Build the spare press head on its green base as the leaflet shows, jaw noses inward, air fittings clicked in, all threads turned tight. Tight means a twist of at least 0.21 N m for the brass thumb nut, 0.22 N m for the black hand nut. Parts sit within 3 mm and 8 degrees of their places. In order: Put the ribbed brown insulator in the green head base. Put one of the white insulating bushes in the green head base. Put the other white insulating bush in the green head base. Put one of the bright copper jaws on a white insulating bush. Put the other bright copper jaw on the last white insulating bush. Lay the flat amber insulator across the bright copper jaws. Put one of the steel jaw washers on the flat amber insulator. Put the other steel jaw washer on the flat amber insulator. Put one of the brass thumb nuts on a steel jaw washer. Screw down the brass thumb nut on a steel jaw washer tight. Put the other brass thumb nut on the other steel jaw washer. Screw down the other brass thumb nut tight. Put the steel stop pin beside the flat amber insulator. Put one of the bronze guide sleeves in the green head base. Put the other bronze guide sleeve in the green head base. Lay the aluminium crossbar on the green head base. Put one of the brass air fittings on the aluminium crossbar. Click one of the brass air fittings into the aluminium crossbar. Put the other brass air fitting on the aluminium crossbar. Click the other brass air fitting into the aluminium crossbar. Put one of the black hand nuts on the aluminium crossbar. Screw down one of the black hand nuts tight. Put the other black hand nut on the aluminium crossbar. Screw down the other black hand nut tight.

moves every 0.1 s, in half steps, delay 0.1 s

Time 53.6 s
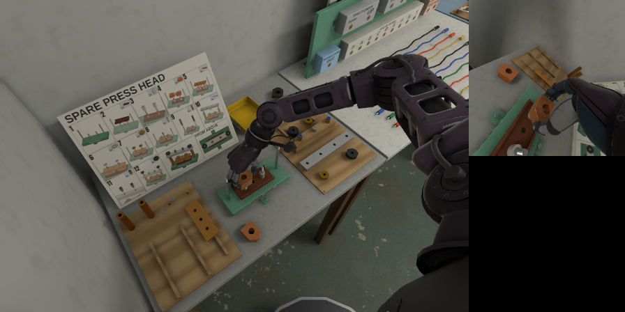C554 R495668348500600499419500442043t513511605i520567605m506567606r492535547l482535542e570594353

hold
hold
hold
R501496498502502501500
R500496497
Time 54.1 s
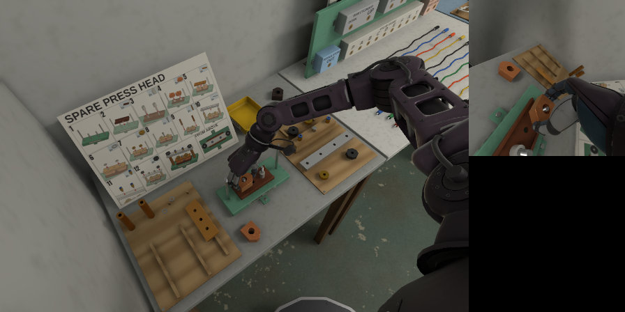C554 R495670348500600500419500442043t513511605i520567605m506567606r492535547l482535542e570595353

R500500497503502500500
R497504497
R498506499
R500508497
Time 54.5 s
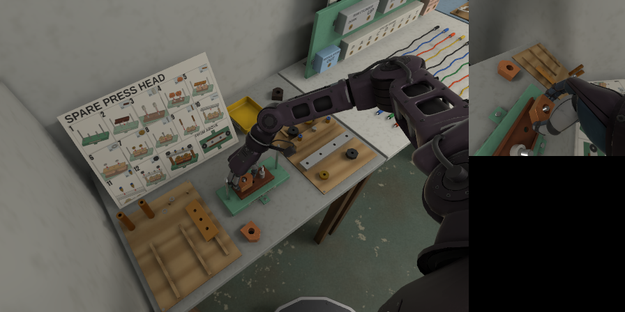C554 R495670348500600501418501443043t513511605i520567605m506567606r492535547l482535542e570595353

R503510497
R503512497
R500496497t503519497r499501500
hold
